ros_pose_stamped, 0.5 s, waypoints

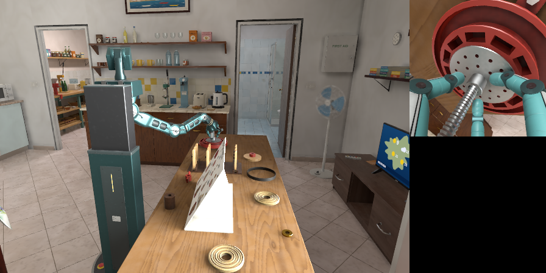R 630 -441 71, 46 -3 -89, -39 89 -23, 45, tips 0 -31 152, 25 15 152, -27 16 152. Base. Camera -1293 -636 635, 95 13 -28, 13 -99 0
pose: {position: {x: 0.6298, y: -0.4414, z: 0.0712}, orientation: {x: -0.221, y: 0.947, z: -0.070, w: 0.224}}
gripper: {position: 0.0451}
thumb: {thumb_x: 0.0000, thumb_y: -0.0315, thumb_z: 0.1525}
index: {index_x: 0.0254, index_y: 0.0147, index_z: 0.1516}
middle: {middle_x: -0.0275, middle_y: 0.0159, middle_z: 0.1521}
base: {forward: 0.0000, left: 0.0000, turn_left: 0.000}

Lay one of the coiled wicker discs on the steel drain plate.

pose: {position: {x: 0.5839, y: -0.4502, z: 0.1263}, orientation: {x: -0.195, y: 0.956, z: -0.062, w: 0.210}}
gripper: {position: 0.1028}
thumb: {thumb_x: 0.0000, thumb_y: -0.0623, thumb_z: 0.1526}
index: {index_x: 0.0535, index_y: 0.0312, index_z: 0.1524}
middle: {middle_x: -0.0533, middle_y: 0.0305, middle_z: 0.1522}
